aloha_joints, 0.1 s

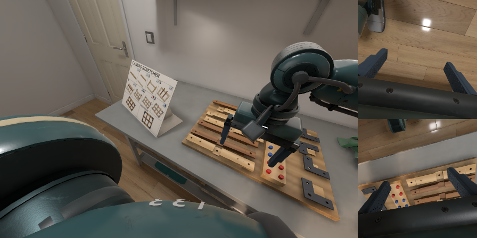R joints 98 15 -81 107 -79 98 -87, 353 5 1060, 0 0 -100, 0 100 0, 110. L joints -15 31 -54 41 -147 8 -153, 21 369 402, 1 -1 -100, 0 100 -1, 110. Torso joints 402. Base. Head 34 42. Camera 99 47 1336, 62 41 -67, 55 -83 0
[-0.263, 0.541, -0.948, 0.718, -2.569, 0.140, -2.662, 1.00, 1.712, 0.269, -1.415, 1.876, -1.381, 1.712, -1.510, 1.00, 0.402, 0.000, 0.000, 0.000, 0.587, 0.731]

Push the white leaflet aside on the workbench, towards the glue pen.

[-0.264, 0.540, -0.946, 0.718, -2.572, 0.140, -2.662, 1.00, 1.712, 0.269, -1.415, 1.878, -1.381, 1.712, -1.508, 1.00, 0.402, 0.017, 0.035, 0.047, 0.587, 0.731]
